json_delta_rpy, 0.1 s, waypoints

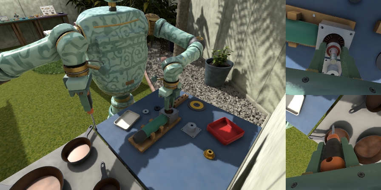R 399 -308 271, -1 -3 -100, 88 -47 1, 30. L 442 47 102, 0 0 -100, -11 99 0, 28. Base. Camera 839 -375 585, -67 45 -58, 59 81 -5

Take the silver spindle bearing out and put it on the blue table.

{"right": {"position": {"x": 0.4, "y": 0.0, "z": 0.3}, "rotation": {"roll": 0.1, "pitch": 0.0, "yaw": 0.3}, "grip": 0.00}, "left": {"position": {"x": -0.2, "y": 0.7, "z": 0.5}, "rotation": {"roll": -0.2, "pitch": 0.0, "yaw": 0.2}, "grip": 0.01}, "base": {"forward": -0.1, "left": 0.1, "turn_left": 0.0}}
